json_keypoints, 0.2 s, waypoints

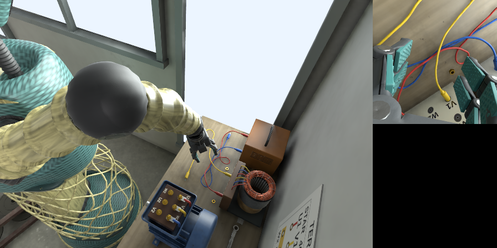R 667 -13 878, 30 10 -95, 91 28 31, 70. Camera 582 -552 1709, 0 64 -76, 100 2 2
{"arm": {"points": [630.7, -24.7, 992.4, 625.7, -25.8, 864.3, 707.5, -0.3, 892.6]}}

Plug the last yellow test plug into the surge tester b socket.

{"arm": {"points": [596.1, -33.0, 995.0, 571.2, -28.6, 863.1, 687.1, -27.3, 896.4]}}
